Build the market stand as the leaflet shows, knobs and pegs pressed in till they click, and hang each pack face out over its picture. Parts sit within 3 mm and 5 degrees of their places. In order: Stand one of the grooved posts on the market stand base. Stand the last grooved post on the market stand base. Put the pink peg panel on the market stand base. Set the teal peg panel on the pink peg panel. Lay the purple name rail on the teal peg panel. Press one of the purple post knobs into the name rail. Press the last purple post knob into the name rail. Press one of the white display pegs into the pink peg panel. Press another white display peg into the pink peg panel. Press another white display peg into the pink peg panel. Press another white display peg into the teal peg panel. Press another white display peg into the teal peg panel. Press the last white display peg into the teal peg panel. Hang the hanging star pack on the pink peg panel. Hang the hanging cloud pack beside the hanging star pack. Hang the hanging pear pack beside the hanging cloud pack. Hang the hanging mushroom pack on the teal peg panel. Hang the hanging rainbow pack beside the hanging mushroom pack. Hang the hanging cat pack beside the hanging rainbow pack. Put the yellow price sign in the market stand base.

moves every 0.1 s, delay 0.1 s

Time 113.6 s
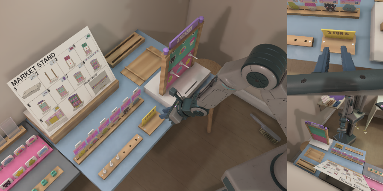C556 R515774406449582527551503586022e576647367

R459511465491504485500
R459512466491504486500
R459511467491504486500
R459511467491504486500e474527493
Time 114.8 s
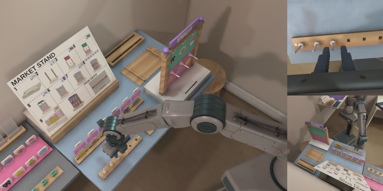C556 R472794370499600500565501576022e546687356

R499519500
R500509501
hold
R500500500
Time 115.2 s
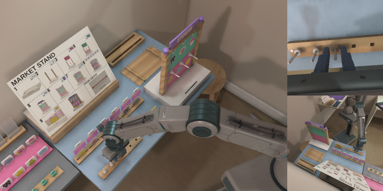C556 R471799370499600499565501576022e545691357

hold
R500500500500500500478
hold
hold
hold
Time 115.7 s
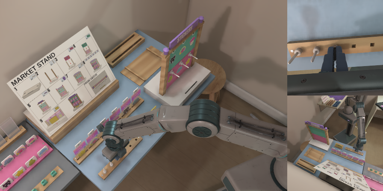C556 R471799370499600499565501576004e545691357

R501498500
R501488500
R502477503501500501500
R510467513503500504500
R520465526505499506500
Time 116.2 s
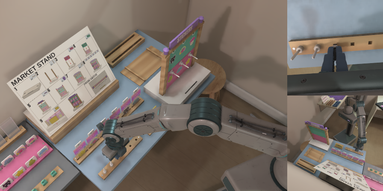C556 R472793371498600500565501576004e547684357

R529468536507498509500
R533474542508498510500
R535477543508498511500
R535477544508498511500
